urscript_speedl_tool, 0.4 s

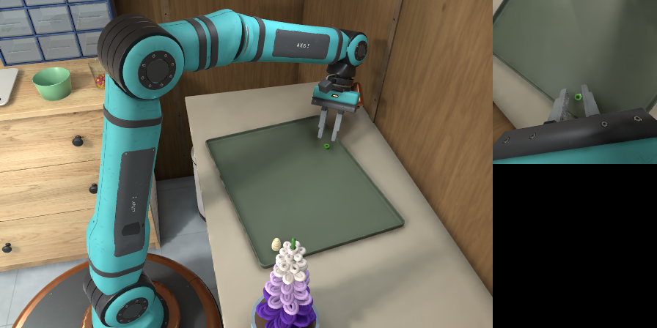R 209 726 907, -15 90 -40, -92 1 38, 25. Camera 785, 0 67 74, 100 1 0

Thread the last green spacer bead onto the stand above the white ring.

speedl(in_tool([-0.012, 0.000, 0.001, 0.00, 0.00, 0.00]), a=5)
rq_move(197)
